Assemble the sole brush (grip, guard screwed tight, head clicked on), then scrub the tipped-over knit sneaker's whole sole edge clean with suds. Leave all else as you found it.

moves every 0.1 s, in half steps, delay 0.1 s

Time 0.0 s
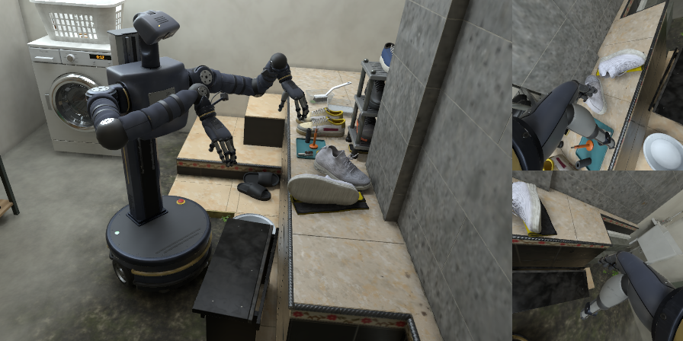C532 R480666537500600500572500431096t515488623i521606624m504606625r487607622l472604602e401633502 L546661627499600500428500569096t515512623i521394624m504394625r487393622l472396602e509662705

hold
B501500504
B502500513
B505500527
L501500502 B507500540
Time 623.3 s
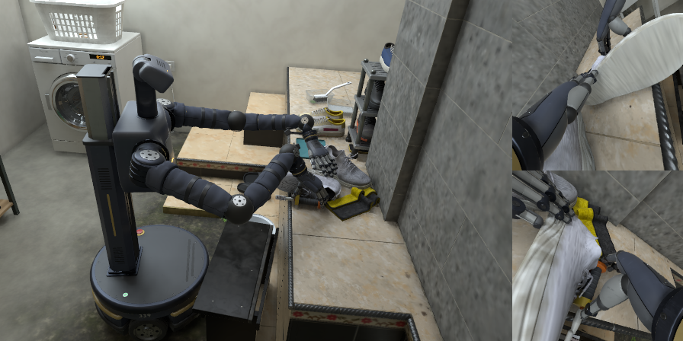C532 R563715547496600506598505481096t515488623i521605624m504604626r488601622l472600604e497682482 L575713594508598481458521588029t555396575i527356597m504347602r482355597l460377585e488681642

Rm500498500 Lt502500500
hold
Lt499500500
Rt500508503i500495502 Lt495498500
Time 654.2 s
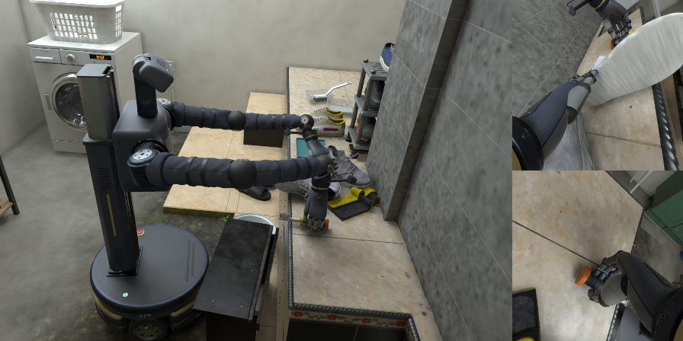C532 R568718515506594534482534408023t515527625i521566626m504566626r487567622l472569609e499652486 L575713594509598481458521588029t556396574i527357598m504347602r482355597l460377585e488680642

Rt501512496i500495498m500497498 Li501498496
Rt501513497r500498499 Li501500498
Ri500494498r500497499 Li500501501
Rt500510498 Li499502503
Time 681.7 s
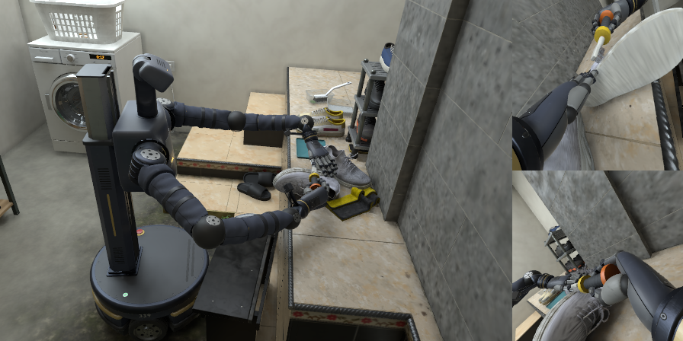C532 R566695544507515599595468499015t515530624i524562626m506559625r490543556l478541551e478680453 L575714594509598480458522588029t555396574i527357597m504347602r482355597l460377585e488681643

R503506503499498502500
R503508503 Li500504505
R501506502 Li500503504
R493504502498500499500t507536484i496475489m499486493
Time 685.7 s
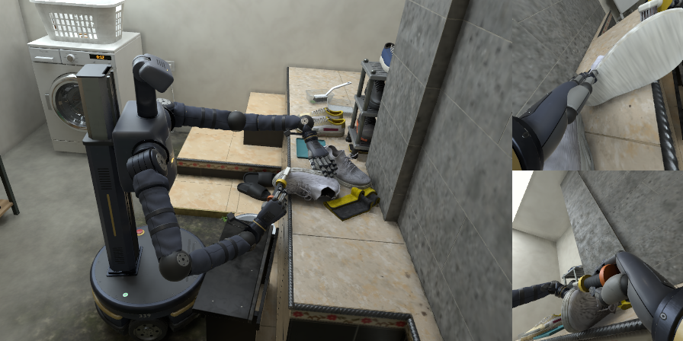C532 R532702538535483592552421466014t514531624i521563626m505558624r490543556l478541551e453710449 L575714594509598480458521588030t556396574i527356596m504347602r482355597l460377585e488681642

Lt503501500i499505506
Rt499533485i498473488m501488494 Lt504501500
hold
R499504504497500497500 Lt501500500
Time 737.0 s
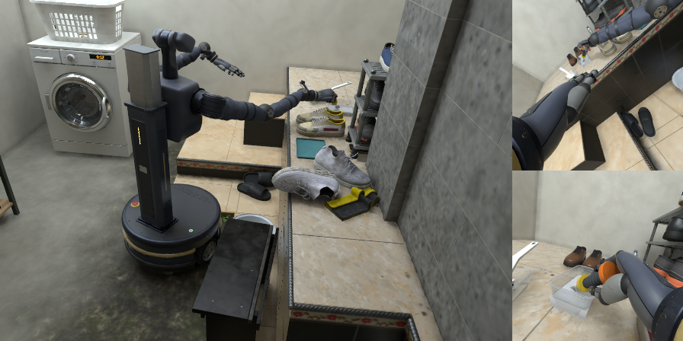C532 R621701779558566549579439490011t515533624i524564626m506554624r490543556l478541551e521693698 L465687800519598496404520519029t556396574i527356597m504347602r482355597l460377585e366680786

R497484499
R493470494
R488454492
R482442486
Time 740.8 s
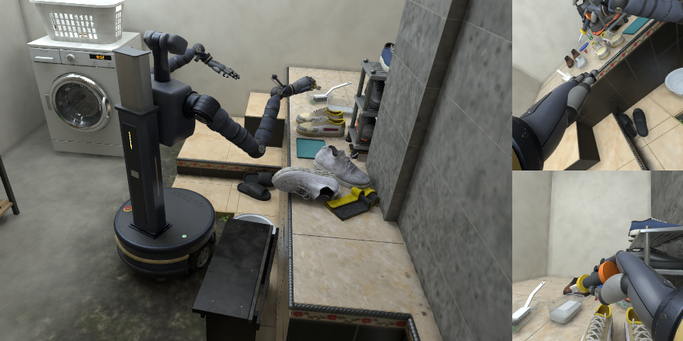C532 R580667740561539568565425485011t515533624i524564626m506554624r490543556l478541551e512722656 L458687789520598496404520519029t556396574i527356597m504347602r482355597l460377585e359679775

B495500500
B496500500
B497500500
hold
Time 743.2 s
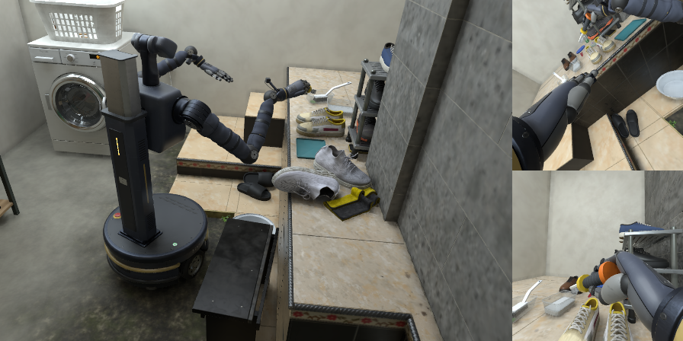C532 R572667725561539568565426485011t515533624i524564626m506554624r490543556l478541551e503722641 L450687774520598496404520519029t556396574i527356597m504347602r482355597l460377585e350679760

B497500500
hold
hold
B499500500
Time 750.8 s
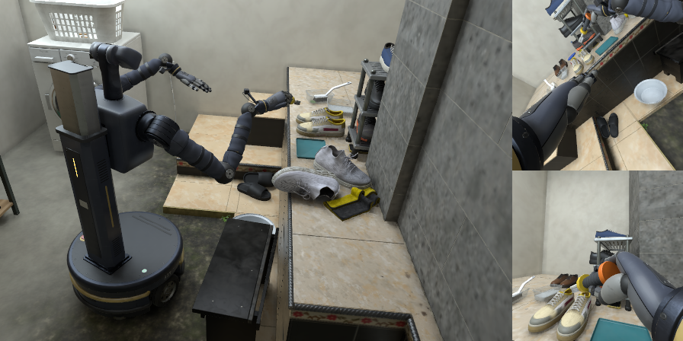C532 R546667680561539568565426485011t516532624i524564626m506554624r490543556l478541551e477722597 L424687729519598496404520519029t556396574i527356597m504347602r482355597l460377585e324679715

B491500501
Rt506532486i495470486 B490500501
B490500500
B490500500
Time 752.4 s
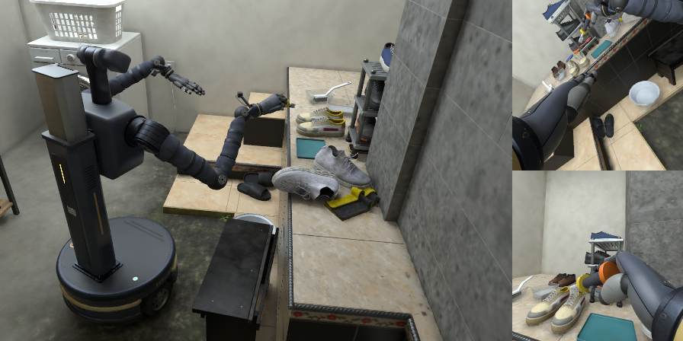C532 R539667669561539569565425485011t515532624i525564626m506554624r490543556l478541551e470722585 L417687717520598496404520519029t556396574i527356597m504347602r482355597l460377585e317679703

B498500500
B496500500
B494500500
B493500500
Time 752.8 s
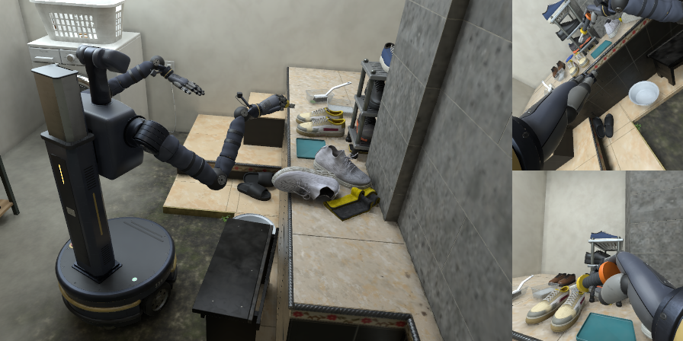C532 R538667668561540569565426485011t515532624i525564626m506554624r490543556l478541551e470722584 L416687716519598496404520519029t556396574i527356597m504347602r482355597l460377585e317679702

B492500500
B492500500
B491500500
B490500500
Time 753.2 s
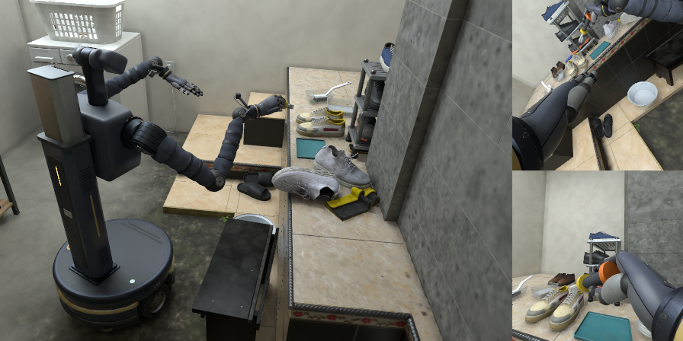C532 R537667665561539569565426485011t515532624i525564626m506554624r490543556l478541551e468722581 L414687713520598496404520519029t556396574i527356597m504347602r482355597l460377585e315679699

B490500500
B490500500
Rt508532485 B490500500
B491500500
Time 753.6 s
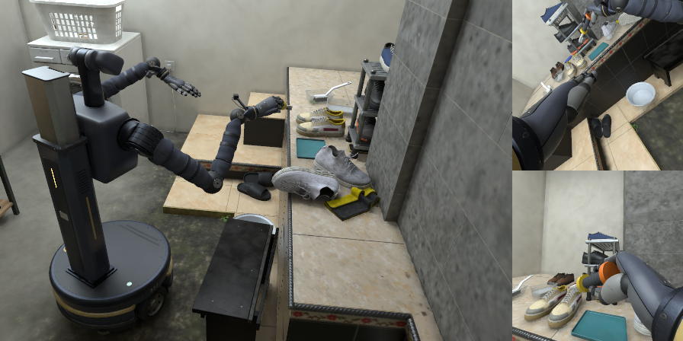C532 R534667661561539569565426485011t515532624i525564626m506554624r490543556l478541551e466722577 L412687709520598496404520519029t556396574i527356597m504347602r482355597l460377585e313679696

B492500500
B493500500
B494500500
B495500500
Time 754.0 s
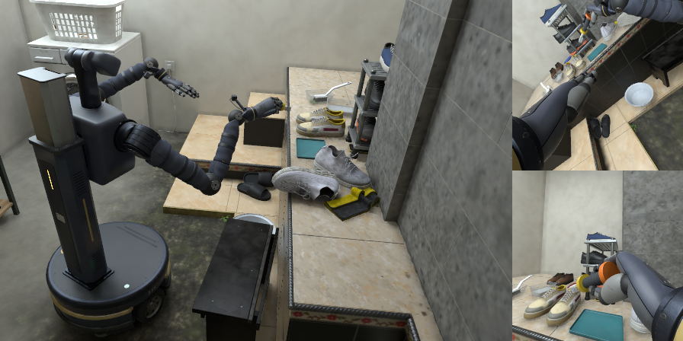C532 R533667658561539569565426485011t516532624i525564626m506554624r490543556l478541551e464722574 L410687706520598496404520519029t556396574i527356597m504347602r482355597l460377585e311679693

hold
hold
hold
hold
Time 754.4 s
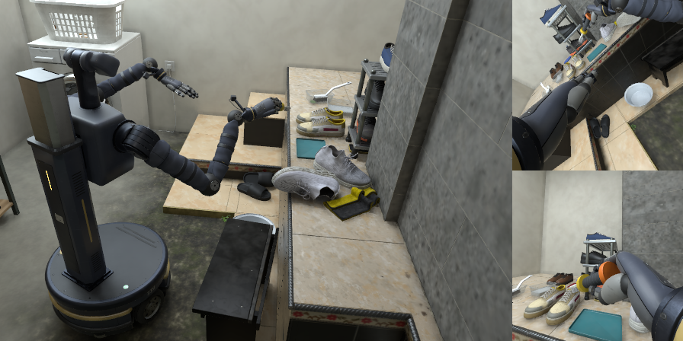C532 R532667657561539569565426485011t516532624i525564626m506554624r490543556l478541551e464722573 L410687706520598496404520519029t556396574i527356597m504347602r482355597l460377585e311679691

hold
hold
R487498505503488497500 L496500501
R474496512505476496500 L493500505500498500500
R469496514507470495500 L486498509
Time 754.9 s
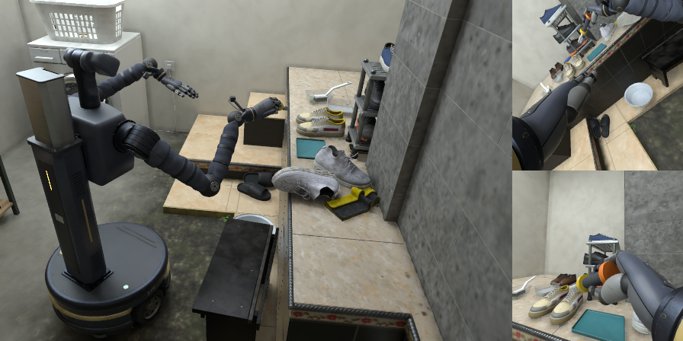C532 R530667658557538573565425488011t516532624i525564626m506554624r490543556l478541551e464722572 L409687706519598496404520519029t556396574i527356597m504347602r482355597l460377585e310679691

R466496517506466493500 L481498511500496500500
R462496518506462493500 L478500515501496502500
R458494520509460495500 L478500515501496502500
R457494522509456495500 L478498515500496500500
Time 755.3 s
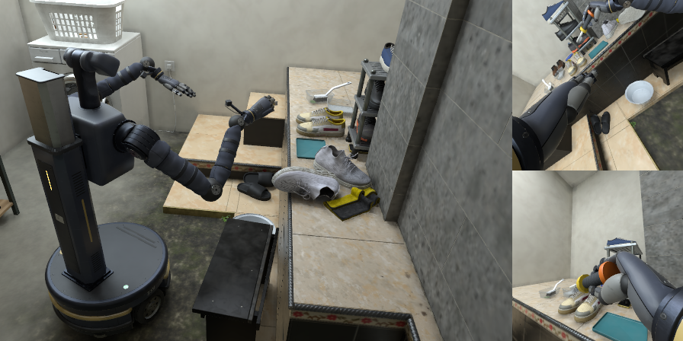C532 R522666663538532587563422501011t516532624i525564626m506554624r490543556l478541551e467721563 L405687709519598497403519516029t556396574i527356597m504347602r482355597l460377585e308680691

R454492526507454495500 L476500515500496500500
R452492526505454496500 L477500517501496502500
R451492529504454499500 L478498515501496502500
R450492531504454499500 L478498515500494500500
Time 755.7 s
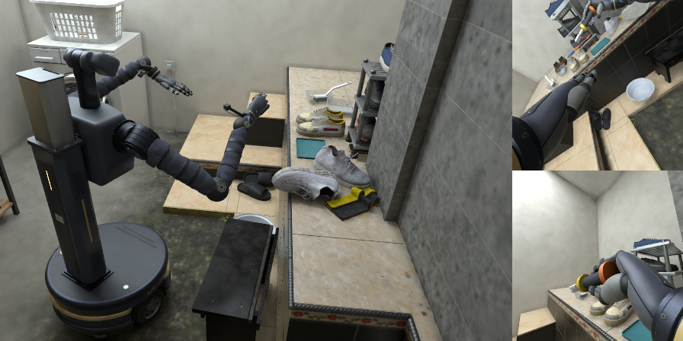C532 R510664669508527596557420518011t516532624i525564626m506554624r490543556l478541551e474713553 L401687712519598497403519513029t556396574i527356597m504347602r482355597l460377585e304680691

R446492533502454499500 L478500515
R447492530501456502500 L478500515501496502500
R453492528499460503500e535394498 L480500514499496503500
R451494529497460503500e525410516 L480498514500496500500
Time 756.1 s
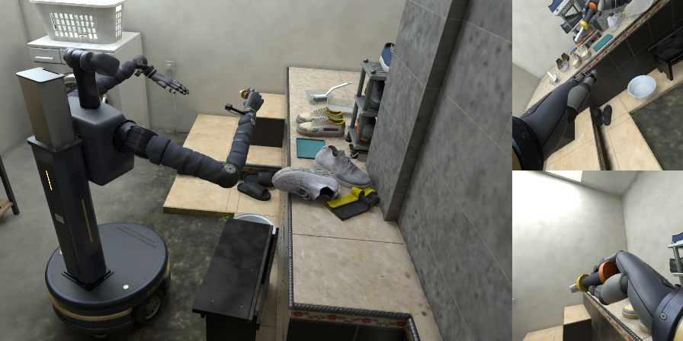C532 R497663676475525594549420534011t516532624i525564626m506554624r490543556l478541551e484693547 L396687715518598498402518510029t556396574i527356597m504347602r482355597l460377585e300680691

R446496533495458504500 L478500515500496500500
R443498536493460505500 L478500515501496502500
R439496538492462507500 L478500517501496502500
R437498538490466508500 L478498517500496500500
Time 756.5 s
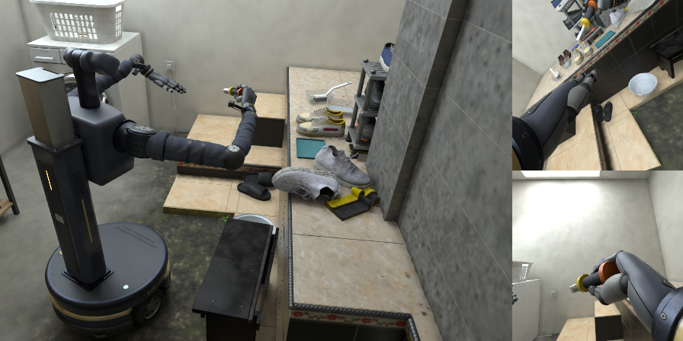C532 R484662683448527581539423550011t516532624i525564626m506554624r490543556l478541551e488677554 L391687719518598499402518507029t556396574i527356597m504347602r482355597l460377585e297679691

R439498538490468508500 L476498515500496500500
R440498539489472511500 L476498515501496502500
R439500538489474511500 L478500515501496502500
R439502538489478511500 L478500515500494500500
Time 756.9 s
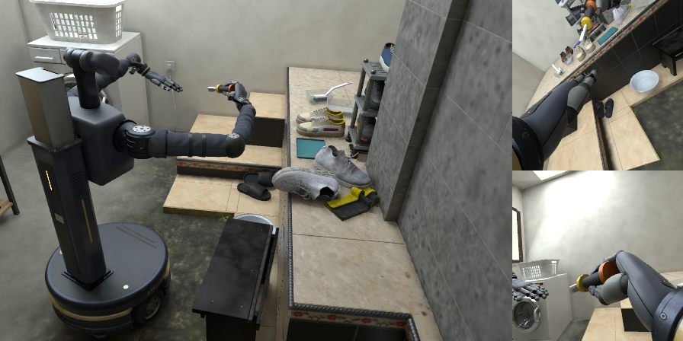C532 R470662690429528564531430564011t516532624i525564626m506554624r490543556l478541551e487671566 L386687722517599499402517504029t556396574i527356597m504347602r482355597l460377585e294679690

R440504535489482511500 L478498515
R440502535491484510500 L478498515500496500500
R444504534491486510500 L478498515499496503500
R445504531492490512500 L478500515499496503500
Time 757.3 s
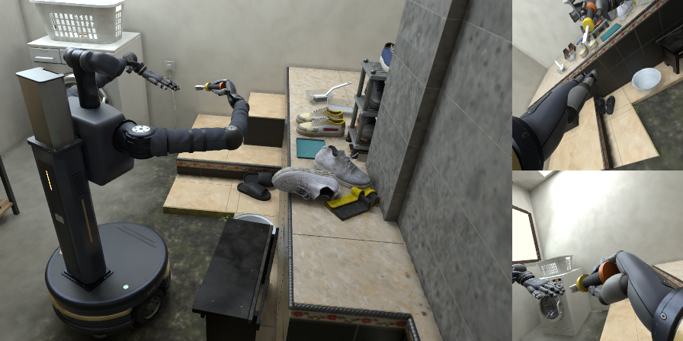C532 R457663698418526551526437573011t516532624i525564626m506554624r490543556l478541551e485669577 L381687726517599500401517500029t556396574i527356597m504347602r482355597l460377585e291679690

R448504528492492512500 L478498515500496500500
R450504527493494511500 L478498515500496500500
R454502526495496510500 L478498517501496502500e483494496
R458504524495498510500 L478500517501496502500e484490497
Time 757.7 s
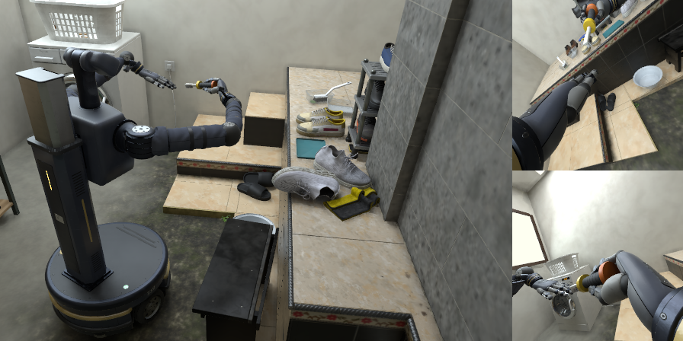C532 R445664704413522545527444579011t516532624i525564626m506554624r490543556l478541551e482669584 L376686729516599500401516497029t556396574i527356597m504347602r482355597l460377585e288679689

R459502522495498508500 L480498514501496502500
R463502520496498508500 L485500510500496500500
R468502516498500507500 L489500506
R478502510 L494500502
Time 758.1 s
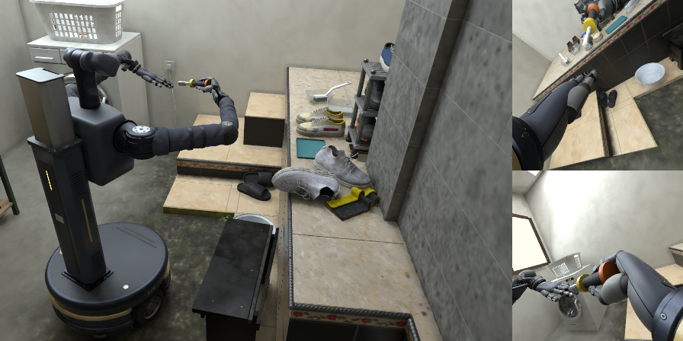C532 R436664708411517543529448581011t516532624i525564626m506554624r490543556l478541551e480671590 L372686732516599501401516494029t556396574i527356597m504347602r482355597l460377585e286677689

L498500501
hold
R500500500
hold
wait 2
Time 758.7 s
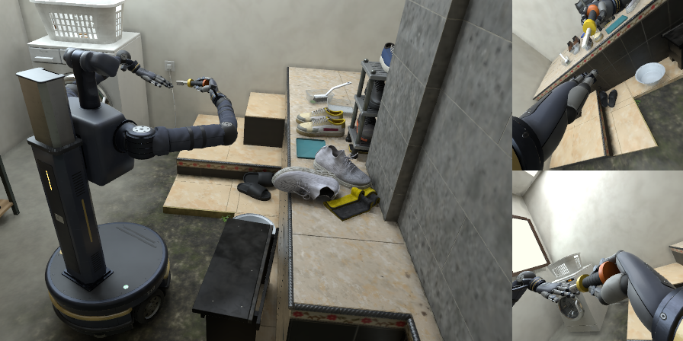C532 R434664709411516543530449581011t516532624i525564626m506554624r490543556l478541551e479672592 L372687732516599501401516494029t556396574i527356597m504347602r482355597l460377585e285677689

B499500499
B498500497
B497500494
B496500491
B495500489
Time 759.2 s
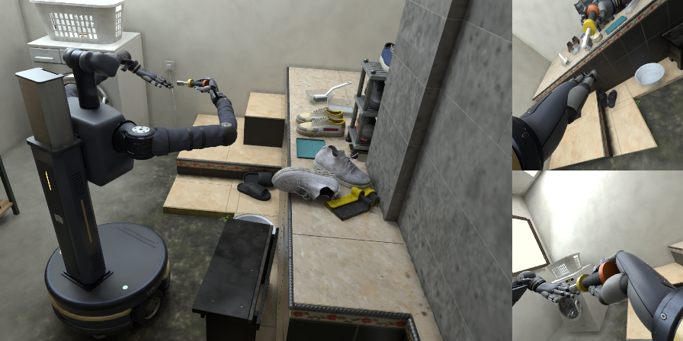C532 R435664708412517544530449580011t516532624i525564626m506554624r490543556l478541551e479672590 L373687731516599500401516495029t556396574i527356597m504347602r482355597l460377585e286677688

B494500488
B492500486
B492500484
B492500483
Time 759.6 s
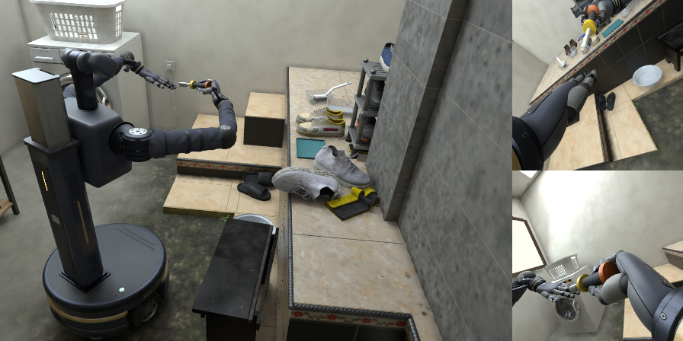C532 R439665703413517547533449579011t516532624i525564626m506554624r490543556l478541551e478672583 L377687728516599500401516499029t556396574i527356597m504347602r482355597l460377585e289677688

B491500484
B491500484
B492500484
L500498500 B492500484
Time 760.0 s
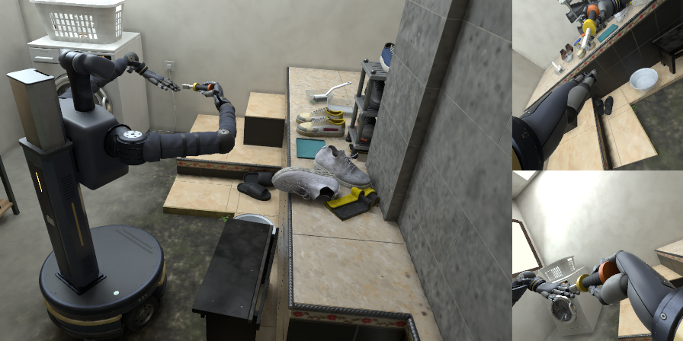C532 R444664695416517551537449578011t516532624i525564626m506554624r490543556l478541551e477672573 L383687723516599499401516504029t556396574i527356597m504347602r482355597l460377585e293677688

B493500486
B494500488
B495500491
B496500493
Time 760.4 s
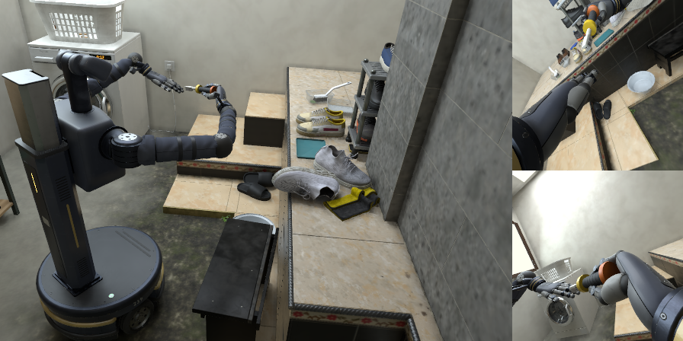C532 R448664688418516555541449576011t516532624i525564626m506554624r490543556l478541551e476672565 L389686719516599499402516508029t556396574i527356597m504347602r482355597l460377585e297677688

B497500495
hold
B499500499
B498500497
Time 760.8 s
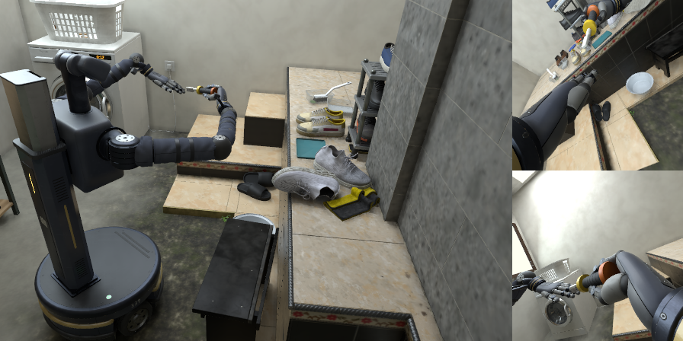C532 R449664685419516556542449575011t516532624i525564626m506554624r490543556l478541551e475672562 L390686717516599498402516509029t556396574i527356597m504347602r482355597l460377585e298677687

B497500494
B496500491
B495500489
B493500487
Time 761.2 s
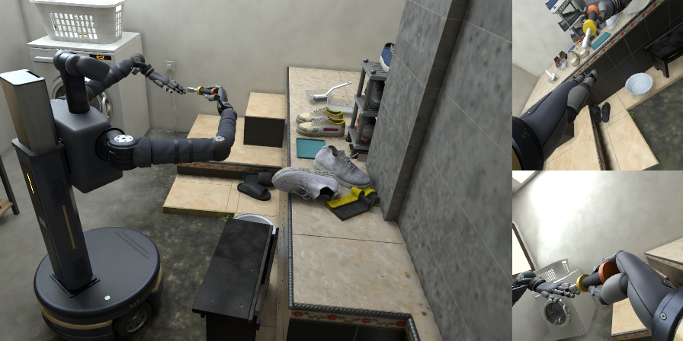C532 R450664682420516557543449574011t516532624i525564626m506554624r490543556l478541551e474672559 L392686715516599498402516511029t556396574i527356597m504347602r482355597l460377585e299677687

B492500486
B492500485
B492500484
B491500483
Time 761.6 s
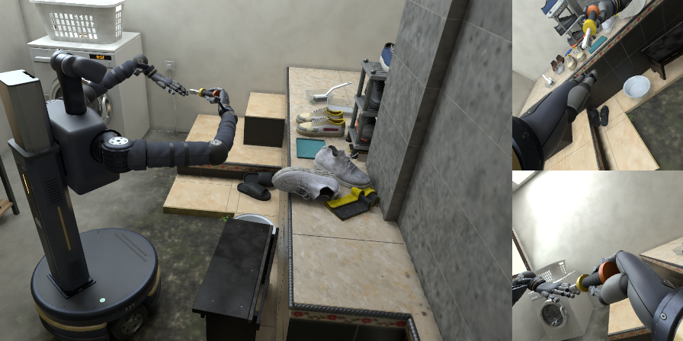C532 R453664675422516561546449573011t516532624i525564626m506554624r490543556l478541551e472672551 L397686711515599497402516515029t556396574i527356597m504347602r482355597l460377585e303677686

B491500483
B492500484
B492500485
B493500486
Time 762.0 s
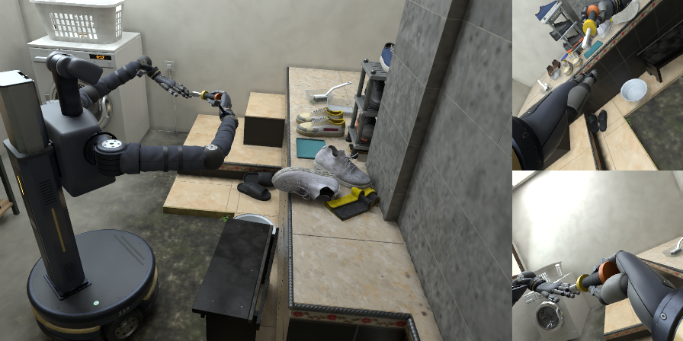C532 R456664666425516565550449570011t516532624i525564626m506554624r490543556l478541551e469672541 L402686705515599497403516520029t556396574i527356597m504347602r482355597l460377585e307677685

B494500488
B495500491
B496500493
B498500496
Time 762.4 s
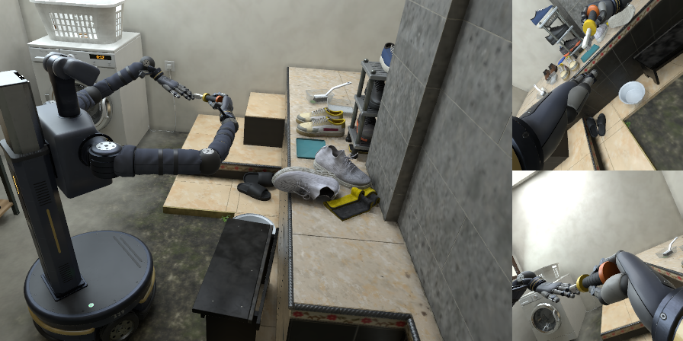C532 R459664660428516567552449568011t516532624i525564626m506554624r490543556l478541551e467672534 L406686700515599496404516524029t556396574i527356597m504347602r482355597l460377585e310677684

hold
B499500498
B497500495
B496500492
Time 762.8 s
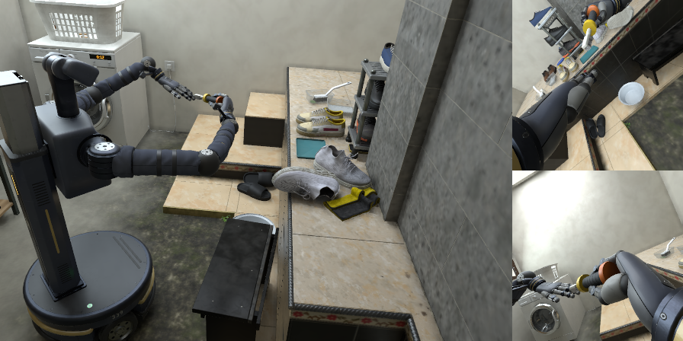C532 R459665659429517568553449568011t516532624i525564626m506554624r490543556l478541551e466672533 L407686699515599496404516524029t556396574i527356597m504347602r482355597l460377585e311677684

B494500489
B493500486
B492500485
B492500484
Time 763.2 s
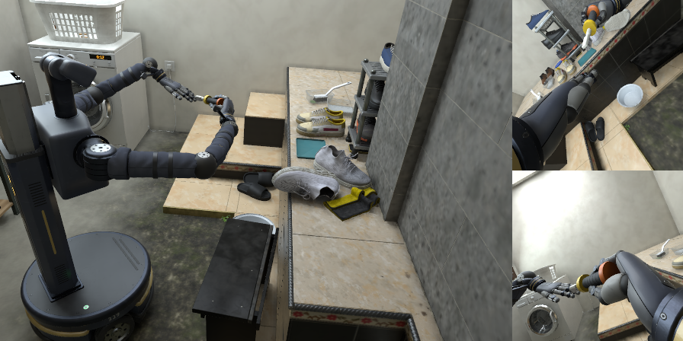C532 R461665653431517570555449566011t516532624i525564626m506554624r490543556l478541551e464672527 L409686695515599495405516527029t556396574i527356597m504347602r482355597l460377585e313677683

B492500484
B492500485
B493500487
B494500489
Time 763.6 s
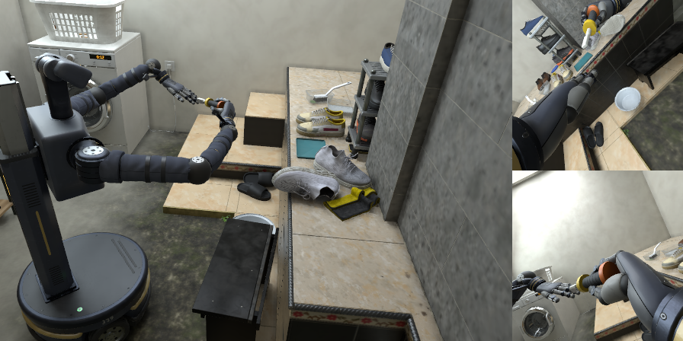C532 R463665644434516573558449564011t516532624i525564626m506554624r490543556l478541551e460672518 L414686689515599495407516532029t556396574i527356597m504347602r482355597l460377585e317677681

B496500492
B498500495
hold
B501500499
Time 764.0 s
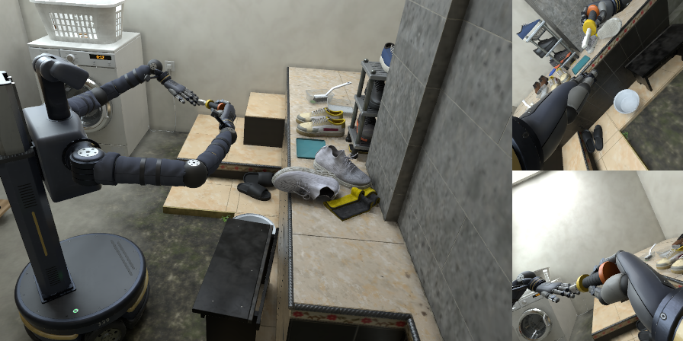C532 R464664640436516575560449562011t516532624i525564626m506554624r490543556l478541551e458672514 L416686686515599494407516534029t556396574i527356597m504347602r482355597l460377585e319677681

B502500497
B503500495
B505500492
B507500490
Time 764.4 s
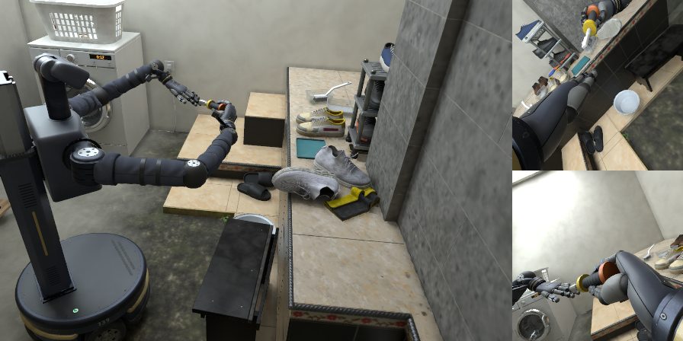C532 R466664639437517576560449561011t516532624i525564626m506554624r490543556l478541551e458672513 L418686685515599494408516535029t556396574i527356597m504347602r482355597l460377585e321677681

B508500489
B508500488
B509500487
B509500485
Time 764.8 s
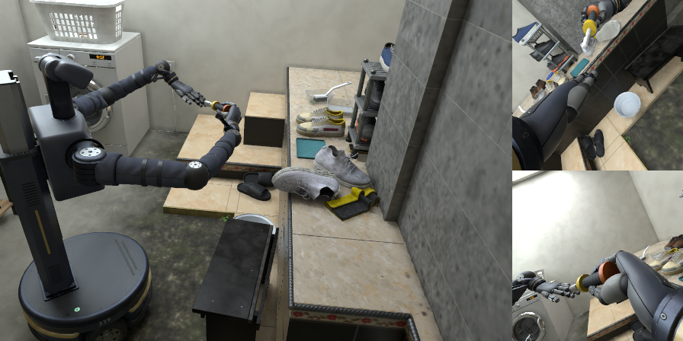C532 R471665636439517578562449559011t516532624i525564626m506554624r490543556l478541551e460672511 L425686684514599494409516538029t556396574i527356597m504347602r482355597l460377585e328677683

B510500484
B510500484
B510500485
B510500485
